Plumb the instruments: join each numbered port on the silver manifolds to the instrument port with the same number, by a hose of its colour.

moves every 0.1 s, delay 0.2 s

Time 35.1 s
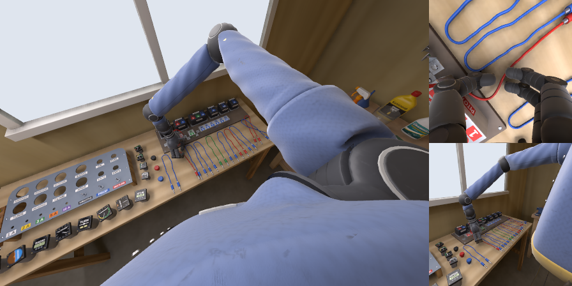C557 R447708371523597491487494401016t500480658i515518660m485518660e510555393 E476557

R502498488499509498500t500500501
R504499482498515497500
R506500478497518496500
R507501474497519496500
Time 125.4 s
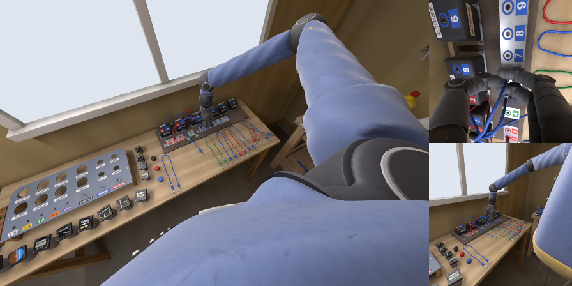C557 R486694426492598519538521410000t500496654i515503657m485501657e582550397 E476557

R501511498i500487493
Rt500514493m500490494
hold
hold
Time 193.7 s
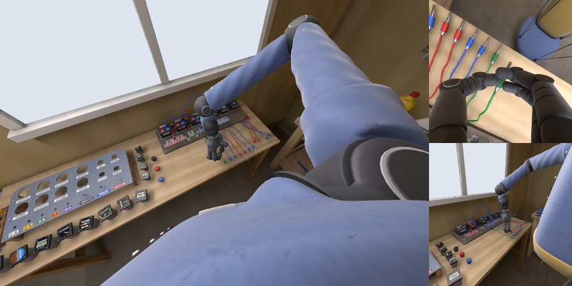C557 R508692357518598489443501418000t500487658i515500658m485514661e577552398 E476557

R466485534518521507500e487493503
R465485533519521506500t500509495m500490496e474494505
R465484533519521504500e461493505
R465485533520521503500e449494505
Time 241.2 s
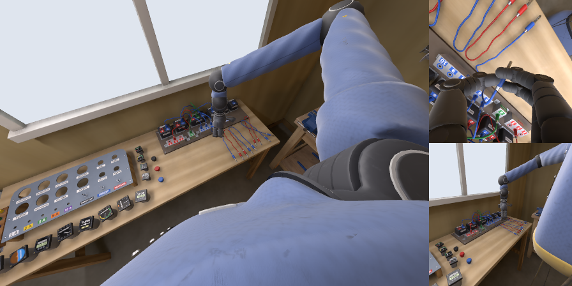C557 R510677394503600507472507404000t500488659i515500658m485514661e602540391 E476557

R469474550511493517500e531505486
R469477550510494518500e528509487
R469483551510494518500e522515490
R470496553510494518500e516522493
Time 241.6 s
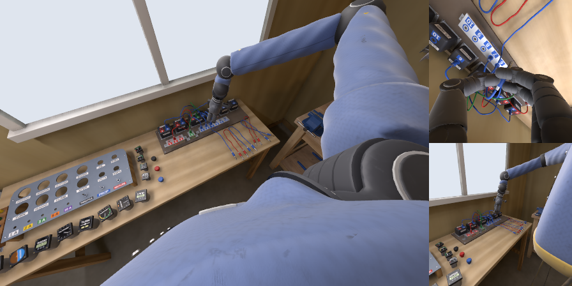C557 R496666415479596520479516403000t500488659i515500657m485514661e612539387 E476557

R471512552509494518500
R476531546507495514500
R480540538505497510500e488534505
R486537524504499506500e485526506
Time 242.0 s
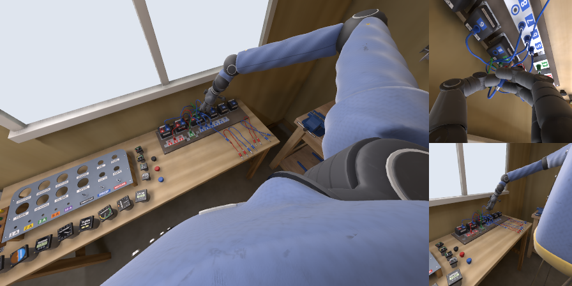C557 R482665438455585528483522404000t500488659i515500657m485514661e616547385 E476557

R492528512
R497515504
Rt500508496i500498500m500491496
Rt500505497i500500501m500493497
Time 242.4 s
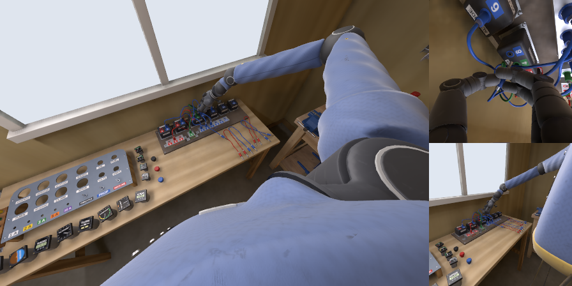C557 R476679449447579530484525405000t500488659i515500657m485514661e610556387 E476557

R499499498500500500500t500504498i500501501
hold
hold
hold
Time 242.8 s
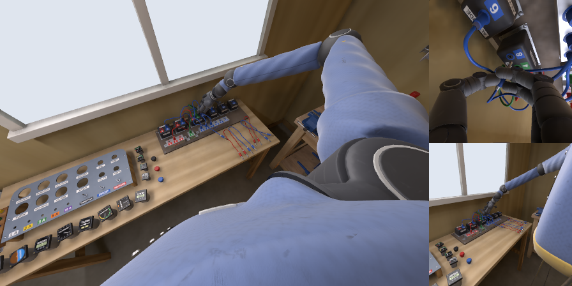C557 R476680450447579531483526405000t500488659i515501658m485514661e610557387 E476557

Rt500505497i500499500
Rt500506496i500498499m500492496
Rt500507496
Rt500506497m500492497
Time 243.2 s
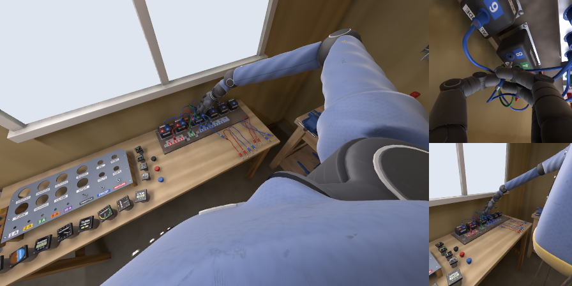C557 R476680450447579530484526405000t500488659i515501658m485514661e610557387 E476557

Rt500504497i500499500m500493497
hold
Rt500505497
hold
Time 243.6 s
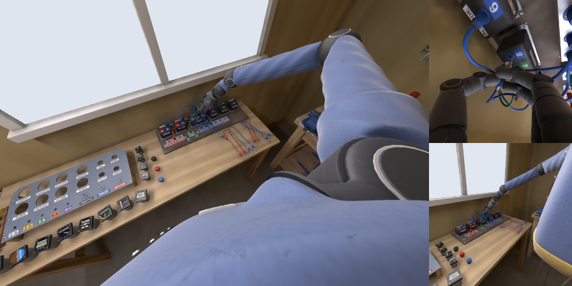C557 R476680450447579530484526405000t500488659i515500658m485514661e610557387 E476557

hold
R498503500
R497508502
R496511503
R496511503
R496508500
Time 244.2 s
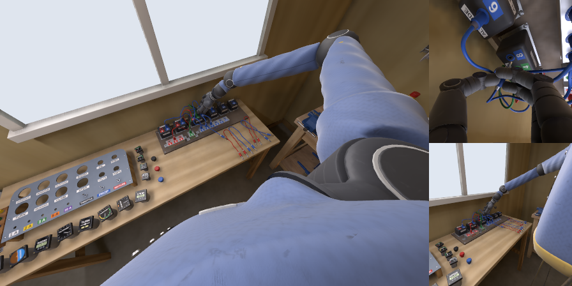C557 R476682451447579530484526405000t500487659i515500659m485514661e609559388 E476557

R495505499
R496502500
R496501500
R498500499
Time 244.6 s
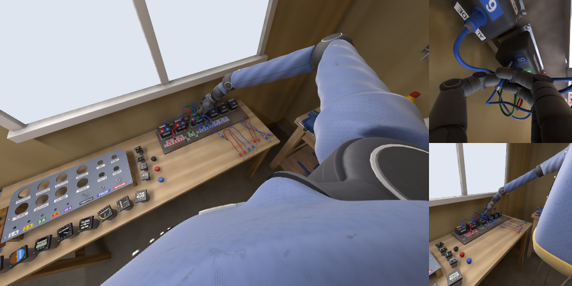C557 R474686452447579530484526405000t500487659i515500659m485514661e606561388 E476557

Rt500506496i500499499m500492496
R499501499t500507496i500498499
R499501498t500508495i500497498m500491495
R502499496t500509494m500490495
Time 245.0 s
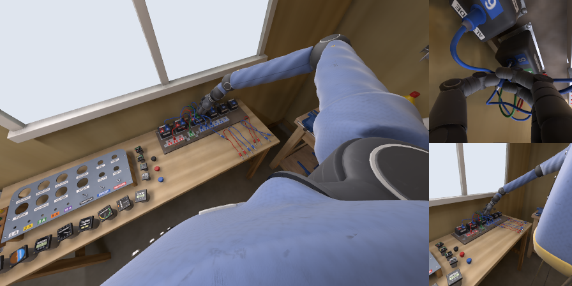C557 R473687452447579530484526405000t500487659i515500658m485513661e605562389 E476557

R504498495t500510494i500496498
R506497495
R507497494t500507496i500499499m500492496
R507498494t500505497i500501500m500493497
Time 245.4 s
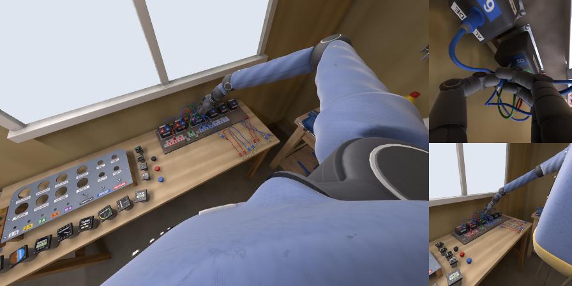C557 R474687451447579530484525405000t500488659i515500658m485514661e607562388 E476557

R506499494t500506497
R505500495
R504500496t500507496i500498499m500492496
Rt500508495m500491495
